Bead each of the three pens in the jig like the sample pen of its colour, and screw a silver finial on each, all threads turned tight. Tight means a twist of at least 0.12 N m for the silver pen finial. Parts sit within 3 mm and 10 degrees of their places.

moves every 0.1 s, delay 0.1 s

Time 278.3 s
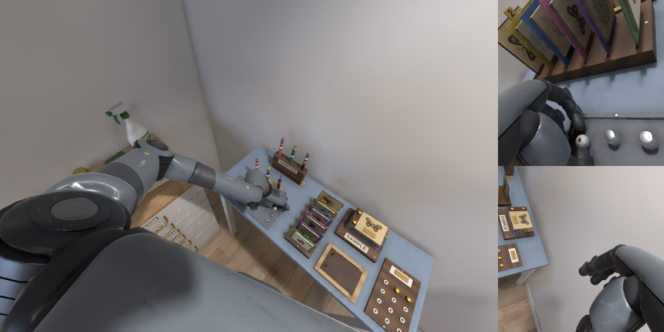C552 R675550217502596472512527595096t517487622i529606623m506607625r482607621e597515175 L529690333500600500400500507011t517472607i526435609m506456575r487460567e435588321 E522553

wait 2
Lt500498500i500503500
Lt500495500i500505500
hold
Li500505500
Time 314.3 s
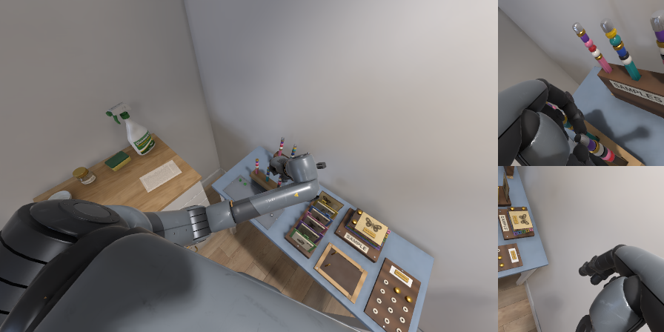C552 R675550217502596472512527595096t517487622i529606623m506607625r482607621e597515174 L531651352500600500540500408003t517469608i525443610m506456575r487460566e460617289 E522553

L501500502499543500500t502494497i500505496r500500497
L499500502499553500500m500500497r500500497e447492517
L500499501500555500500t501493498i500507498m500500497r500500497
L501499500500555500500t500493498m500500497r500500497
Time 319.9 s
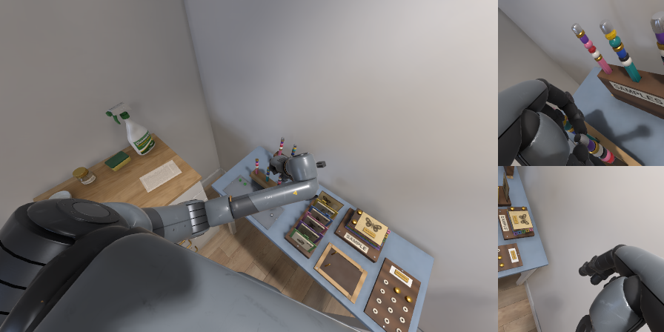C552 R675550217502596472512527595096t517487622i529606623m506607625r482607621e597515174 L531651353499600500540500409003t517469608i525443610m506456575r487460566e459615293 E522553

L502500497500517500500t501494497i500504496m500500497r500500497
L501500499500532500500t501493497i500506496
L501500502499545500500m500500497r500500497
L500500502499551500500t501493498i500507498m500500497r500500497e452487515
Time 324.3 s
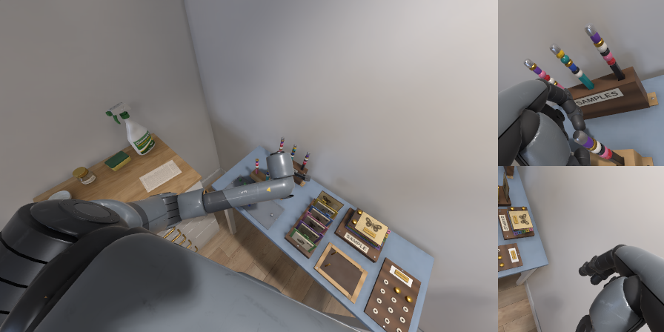C552 R675550217502596472512527595096t517487622i529606623m506607625r482607621e597515175 L531651353500600499496499400010t517472608i526436609m506456575r487460566e449615295 E522553

L500500499501460501500
L500500499500482501500
L499500499
hold
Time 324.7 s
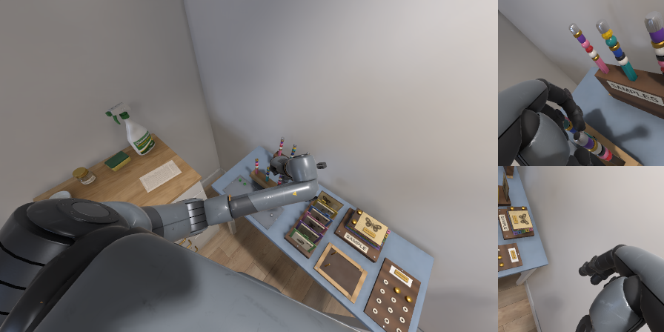C552 R675550217501596472512527595096t517487622i529606623m506607625r482607621e597515174 L531652352500600499540499409010t517472608i526436609m506456575r487460566e458615294 E522553

L499500499501500500500
hold
Lt501497500i500504500
L500500502t500495500i499505500
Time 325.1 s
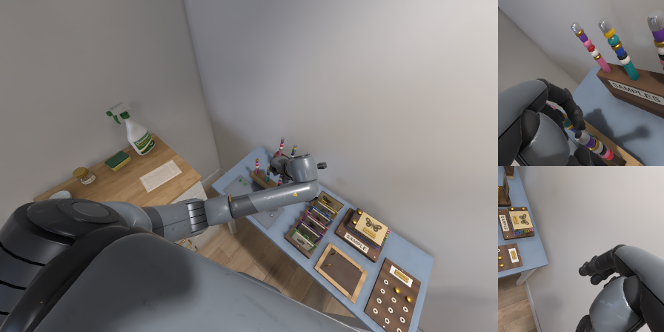C552 R675550217502596472512527595096t517487622i529606623m506607625r482607621e597515175 L531652352500600500540500409009t517472608i525436609m506456575r487460566e459615294 E522553

L499500504t500496500i499505500
Li499506500
Lt500498500i499506500
Lt501501499i500501499
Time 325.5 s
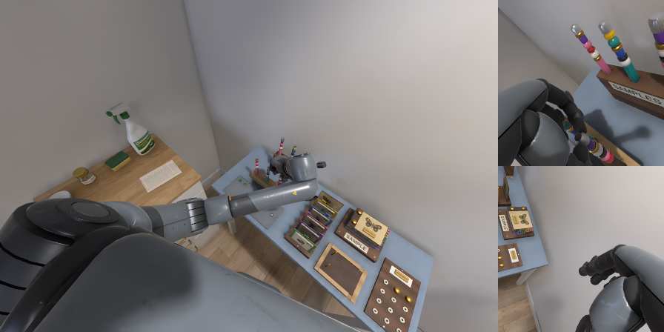C552 R675550217502596472512527595096t517487622i529606623m506607625r482607621e597515174 L531652353500600500540500409002t517468608i525443610m506456575r487460566e459615294 E522553

L500500499500501500500t501498498i500503497m500500498r500500499
L500500498500508500500t501494497i499505496m500500497r500500497
L500500498500519500500t501493497m500500497
L500500500499534500500t501492497i499507497m500500497r500500497e465496510
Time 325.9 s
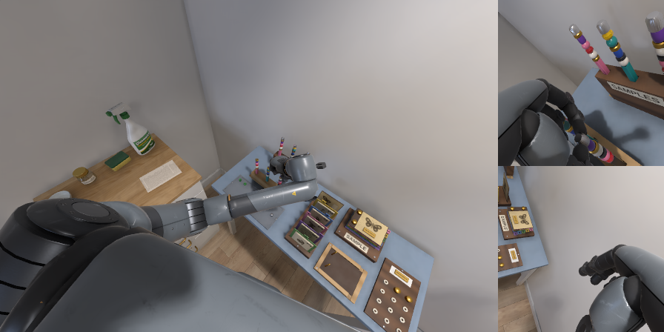C552 R675550217501596472512527595096t517487622i529606623m506607625r482607621e597515175 L531652353500600500532500405001t517468607i525444608m506456572r487460564e454615295 E522553

L500500501499545500500m500500497r500500497
L500500502500551500500m500500497r500500497
L501500501500552500500m500500497r500500497e456481518
L502500500499552500500m500500497r500500497
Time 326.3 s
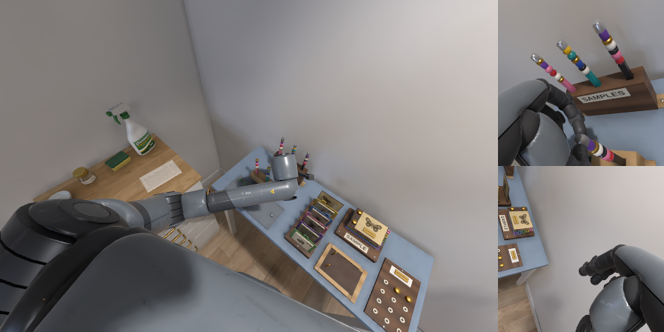C552 R675550217502596472512527595096t517487622i529606623m506607625r482607621e597515175 L532652353499600500466500406001t517467607i525444609m506456568r487460561e436609301 E522553

L503500500499552499500
L503500500499552499500m500500497r500499498
L502500500499552500500
L501499501499550500500
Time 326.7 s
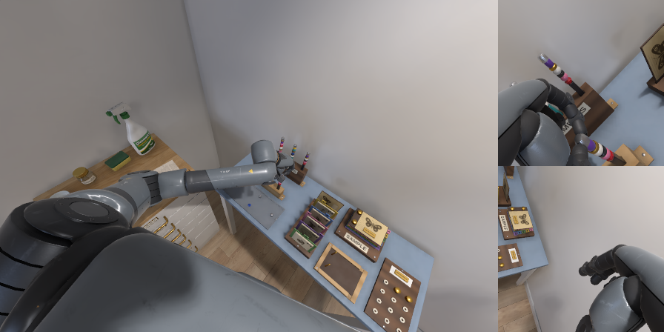C552 R675550217502596472512527595096t517487622i529606623m506607625r482607621e597515175 L533652353499600501410499457001t517467607i525444609m506456565r487459558e427595313 E522553

L501500501499548500500m500499499r500499499
L501500500499547500500
L501499499499549500500
L502499498499551500500
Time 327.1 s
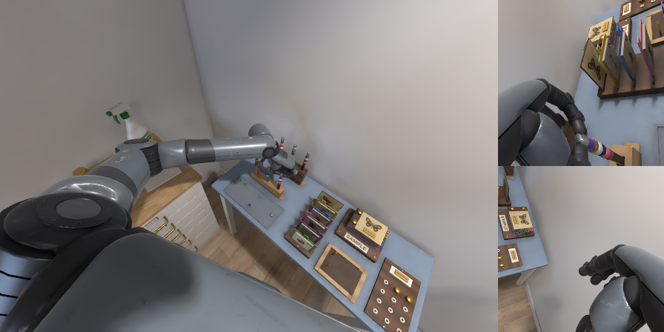C552 R675550217502596472512527595096t517487622i529606623m506607625r482607621e597515174 L533652353499600501404499527001t516467607i525445609m506455564r487458556e435584324 E522553

L502499498499552500500
L502499497499552500500
L501499497499551501500
L501498498499535501500
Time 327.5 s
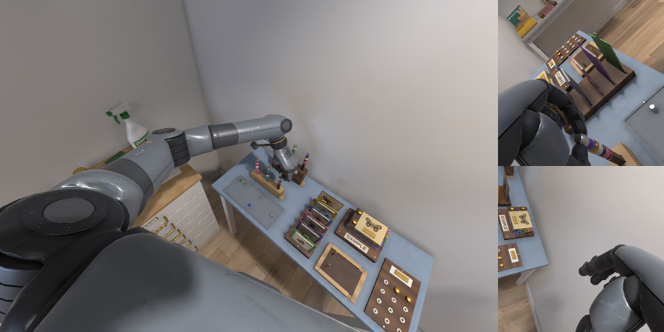C552 R675550217502596472512527595096t517487622i529606623m506607625r482607621e597515174 L533652352501600501449500586001t516467607i525445609m506455563r487458556e457581327 E522553

L501498499499515501500
hold
hold
hold
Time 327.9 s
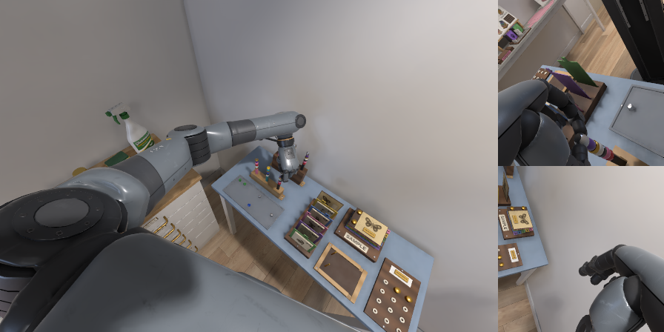C552 R675550217502596472512527595096t517487622i529606623m506607625r482607621e597515175 L533652352500600500470500595001t516467607i525444609m506455563r487458556e461580327 E522553

hold
hold
L500500499501499500500t501495499i499505498
L499500500501498500500t500499500i500501500
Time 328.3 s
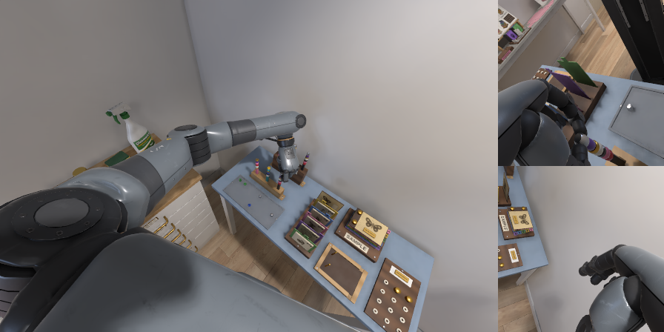C552 R675550217502596472512527595096t517487622i529606623m506607625r482607621e597515174 L534652352500600500469500595001t516467607i525444609m506455563r487458556e461580327 E522553

L498500501500497500500t500501500i500499500
L499500502500494500500t500501500i500498500
L500500502500476500500t500502499i500498499
L500500502500457499500t500503499i500498499e453507499
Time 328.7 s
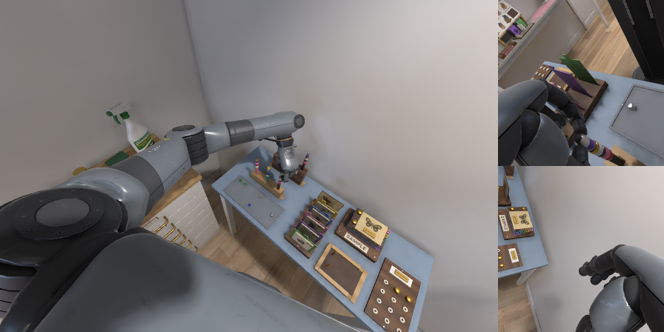C552 R675550217502596472512527595096t517487622i529606623m506607625r482607621e597515174 L534652352500600501460499592004t516469608i525443609m506455563r487458556e456581327 E522553

L497500502500448499500t501505500i501493500m500501503r500501503
L496499501500447499500m500500506r500501505
L497500500500448499500t501500500m500500506r500501505
L499500499500450499500m500500506r500501506e463516481
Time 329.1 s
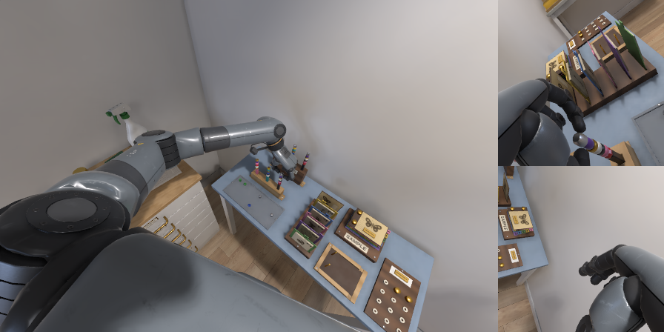C552 R675550217502596472512527595096t517487622i529606623m506607625r482607621e598515174 L533652353499600501408499540011t517473607i526436609m506456568r487459560e435584323 E522553

L500500498500452499500t500499500m500500505r500501505
L500499499500453499500m500500504e482529474
L500499499501452499500r500500502
L499500498501449499500
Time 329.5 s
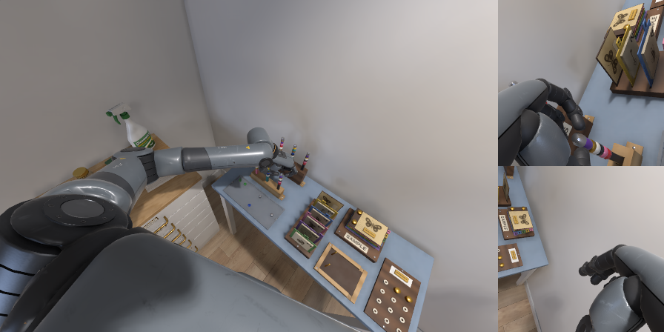C552 R675550217501596472512527595096t517487622i529606623m506607625r482607621e597515175 L532652353499600499405499469010t517472607i526435609m506456574r487460566e426596313 E522553

L499500499501446499500
L499500499501445500500
L499500498501446501500
L500500498501446501500e544521480
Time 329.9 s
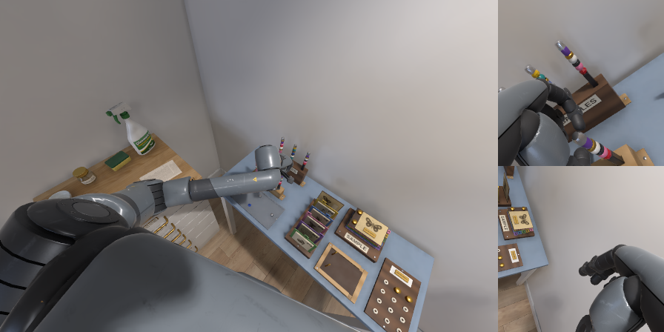C552 R675550217502596472512527595096t517487622i529606623m506607625r482607621e597515175 L532651352500600499455499411010t517472607i526435609m506456574r487460567e437611300 E522553

L500500499501446501500
L500500499501446501500e553507490
L500500498501457501500
L500499499501479501500
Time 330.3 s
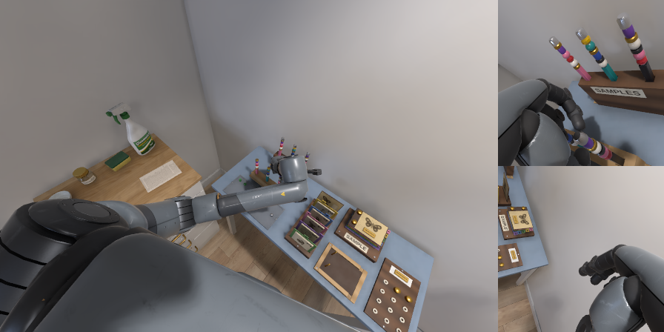C552 R675550217502596472512527595096t517487622i529606623m506607625r482607621e597515175 L531652352500600499531499405010t517472607i526435609m506456574r487460567e457615295 E522553

hold
hold
hold
hold
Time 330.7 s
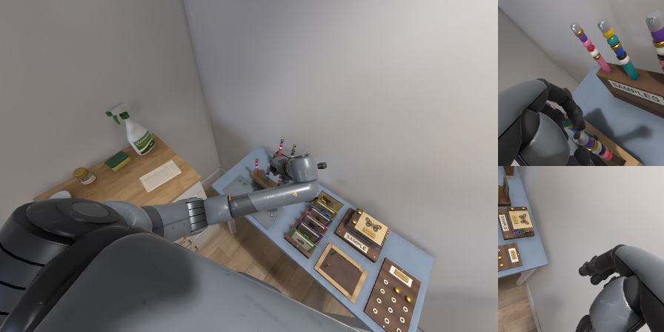C552 R675550217502596472512527595096t517487622i529606623m506607625r482607621e597515175 L531651352500600500541500409010t517472607i526435609m506456574r487460567e459615295 E522553

L500500502t501498500i500503500
L500500503t500495500i499505500
Li499505500
Li500505500
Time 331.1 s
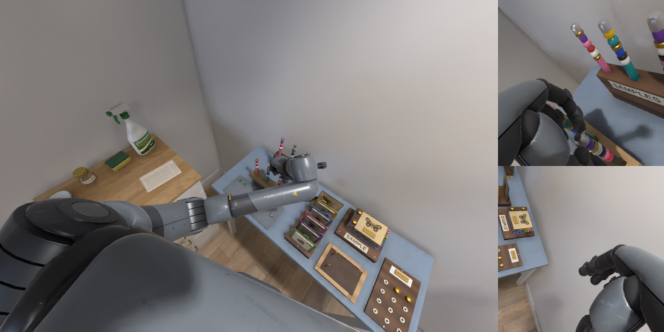C552 R675550217501596472512527595096t517487622i529606623m506607625r482607621e597515175 L531651353499600500540500409005t517469607i525439609m506456574r487460567e458614295 E522553

Li499505500
L499500500500503500500t500503500i500501499e494499504
L500500501500522500500t501500499i500502498r500500499e475498508
L501500502500543500500t501496498i500504497m500500497r500500497
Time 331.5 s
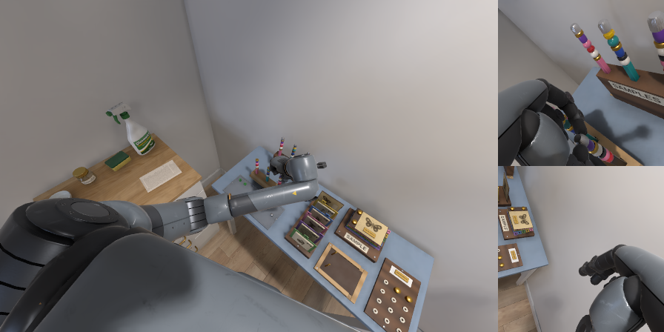C552 R675550217502596472512527595096t517487622i529606623m506607625r482607621e597515175 L531651353499600500535500406004t517469607i525442609m506456574r487460567e454614297 E522553

L500500502500553500500t501494497i499506496
L500500501499555500500i500506497m500500497r500500497e450483517
L501499501499555500500t501493498i500507498m500500497r500500497
L502499500500554499500m500500497r500500497
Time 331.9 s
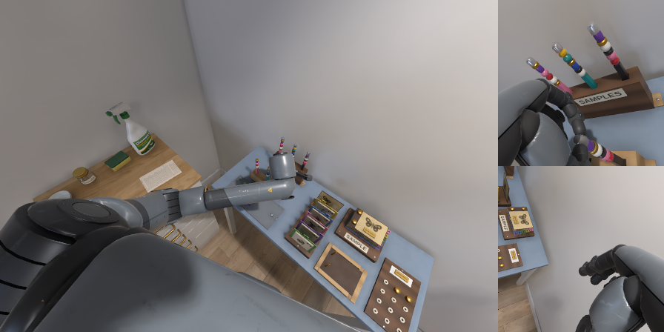C552 R675550217502596472512527595096t517487622i529606623m506607625r482607621e598515175 L532652353498600500460499408002t517468606i525444608m506456571r487460563e435607304 E522553

L503500500499554499500m500500497r500500497e471464528
L502500500499555500500m500500497r500500497
L501500500499552499500
L500500500499548499500m500500497r500499498
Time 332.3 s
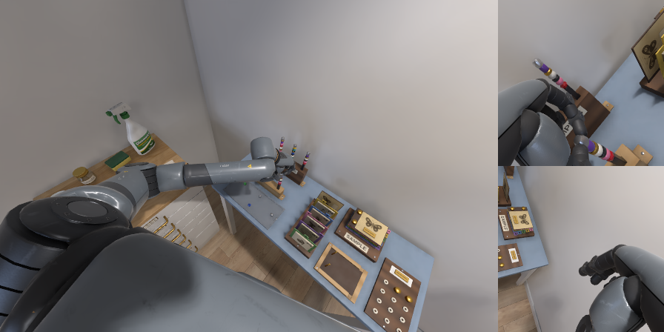C552 R675550217502596472512527595096t517487622i529606623m506607625r482607621e597515175 L533651353498600501406499466002t517468607i525444609m506456567r487460559e427591317 E522553

L500500500499547500500
L501500500499547500500
L502500499499549500500i499507496m500499498r500499499
L502500498499552500500
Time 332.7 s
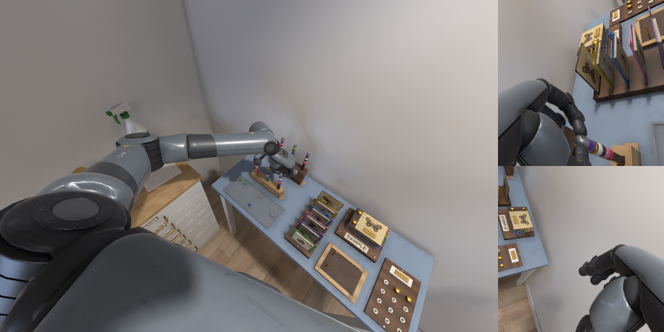C552 R675550217502596472512527595096t517487622i529606623m506607625r482607621e597515175 L533652353499600501406499535002t517468607i525444609m506456565r487459557e437582325 E522553

L502500497499554500500
L501500497500555500500
L500500498500545500500
L500499498499523501500
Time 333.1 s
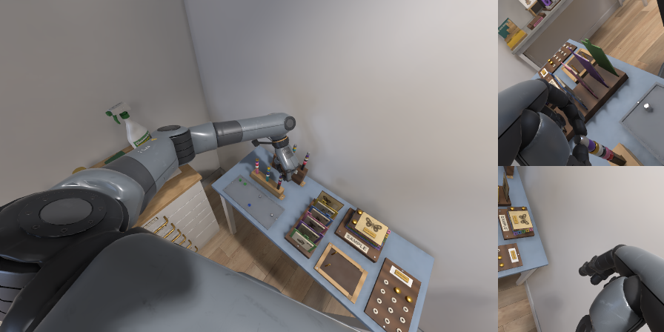C552 R675550217502596472512527595096t517487622i529606623m506607625r482607621e597515174 L534651352501600501458500591002t517468607i525444609m506455563r487458557e459580327 E522553

L500499499500507501500
hold
hold
hold
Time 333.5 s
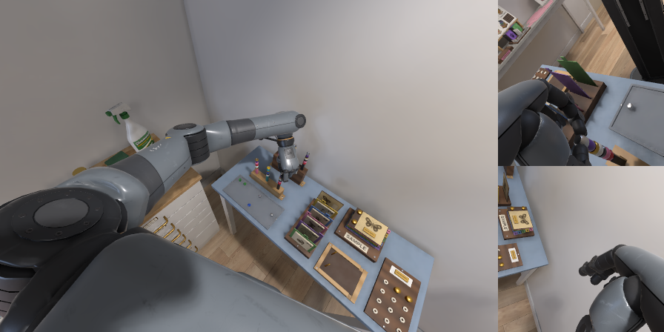C552 R675550217502596472512527595096t517487622i529606623m506607625r482607621e597515175 L534651352501600500470500595002t517468607i525444609m506455563r487458557e461579327 E522553

hold
L500500500500499500500t501494498i500506497r500499500
L500500500500498500500t500498499i500502499
L500500502500497500500t500501500i500499500r500501500
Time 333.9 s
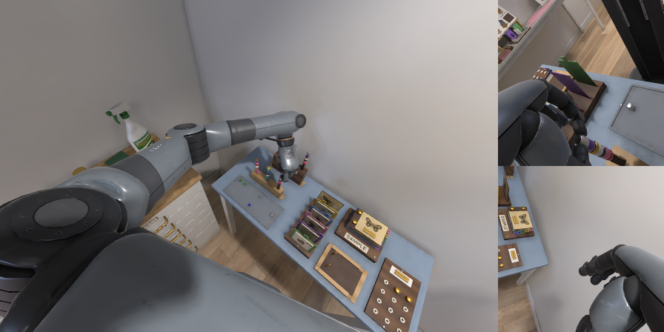C552 R675550217501596472512527595096t517487622i529606623m506607625r482607621e597515175 L533651352501600500469500595003t517468607i525444609m506455563r486457557e460579327 E522553

L500500503500493500500t500501500r500501500
L500500503500476500500t500502500i500498500
L499501502500458500500t500502500i500498500e453506499
L497500502500448500500t500505500i500494500m500500501r500500501
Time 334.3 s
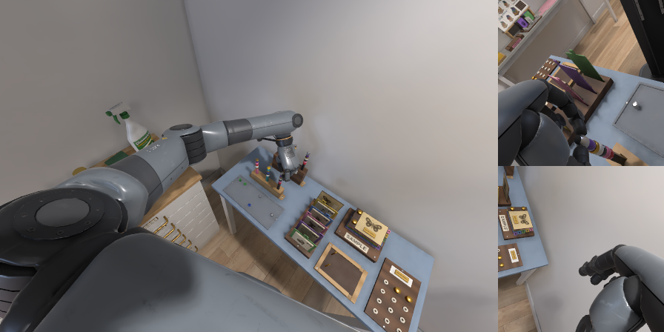C552 R675550217501596472512527595096t517487622i529606623m506607625r482607621e597515174 L534652353500600501446499584006t517470607i525442609m506455563r487458557e450581327 E522553

L496499501500446499500t501503500i501494500m500501505r500501505
L497499500500449499500t501500500m500500506r500502506
L499500499500452499500m500500506r500501506e463514483
L500500499500453499500m500500506r500500505e472523478
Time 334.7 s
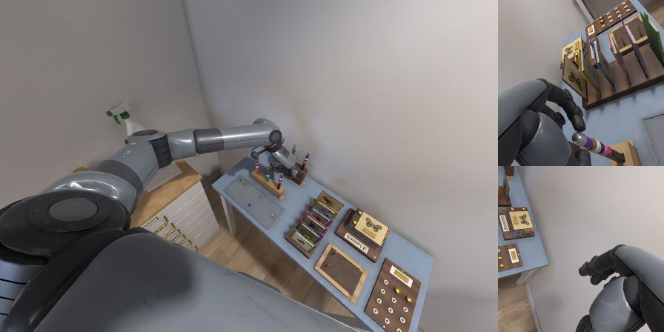C552 R675550217502596472512527595096t517487622i529606623m506607625r482607621e598515175 L533652354499600500403499523011t517473607i526436609m506455568r487460562e432584322 E522553

L500500499501453499500m500501505
L499499499501452499500r500500502
L499500498501450499500m500501502
L499499499501447499500m500500501
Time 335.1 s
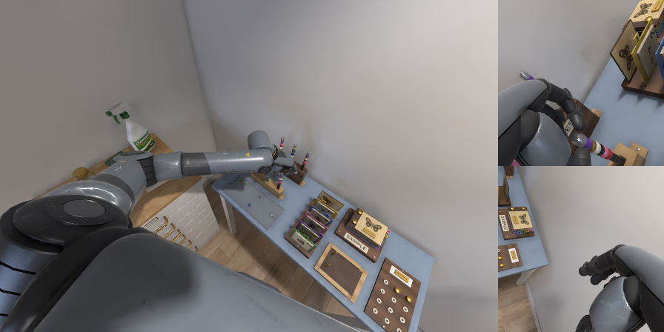C552 R675550217501596472512527595096t517487622i529606623m506607625r482607621e597515175 L532652353499600499411499454010t518472607i526436609m506456574r487460566e427598311 E522553

L499500499501446500500
L499500498501446500500
L500500498501445500500
L500500499501445501500
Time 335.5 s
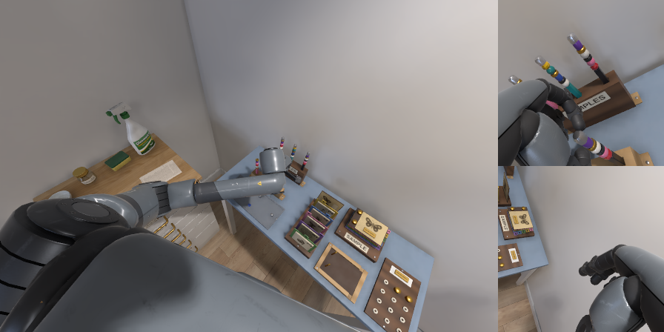C552 R675550217502596472512527595096t517487622i529606623m506607625r482607621e597515175 L532651353500600499471499404010t518472607i526436609m506456575r487460566e441612300 E522553

L500500499501446501500e553508490
L500500499501456501500
L500499499500477501500e523498500
hold
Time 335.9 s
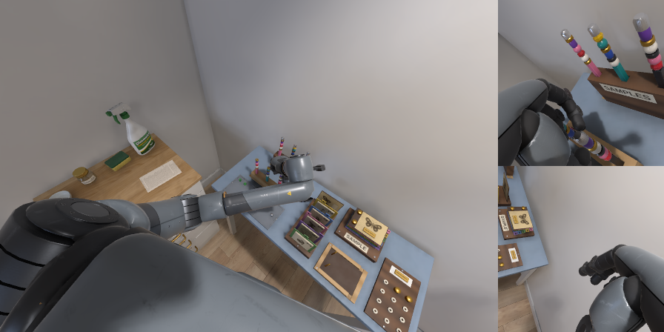C552 R675550217502596472512527595096t517487622i529606623m506607625r482607621e597515175 L532651352500600500539499408010t518472607i526436609m506456575r487460566e457614297 E522553

hold
hold
hold
L500500502t500498500i500502500
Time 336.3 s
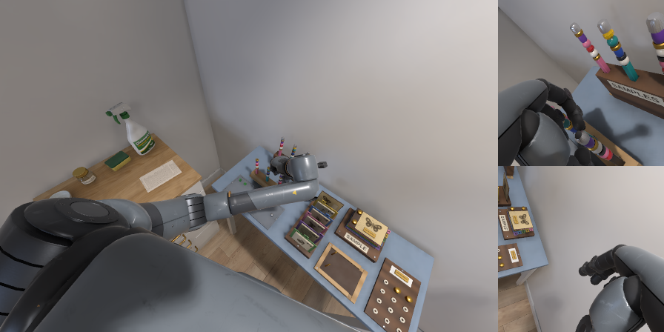C552 R675550217502596472512527595096t517487622i529606623m506607625r482607621e597515175 L532651352500600499541499409010t518472607i526436609m506456575r487460566e458613297 E522553

L500500504t500495500i500505500
hold
Li500505500
Li500505500
